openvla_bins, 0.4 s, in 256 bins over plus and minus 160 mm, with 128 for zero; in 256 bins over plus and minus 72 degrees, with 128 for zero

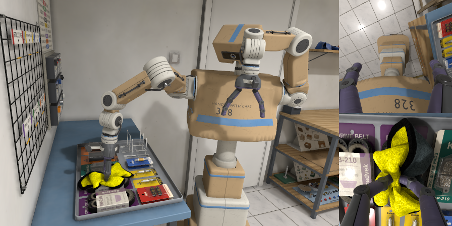R -251 252 918, -14 97 21, -35 -24 90, 4, tips 0 -10 145, 0 11 146. L 279 1 876, -6 96 28, -100 -6 -3, 126, tips 0 75 146, 0 -74 147. Base. Camera 566, 7 -96 -28

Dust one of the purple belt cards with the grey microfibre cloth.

128 127 127 128 128 128 0 128 128 128 128 128 128 128 128 128 128 128 128 255 128 128 128 128 128 128 128 128 128
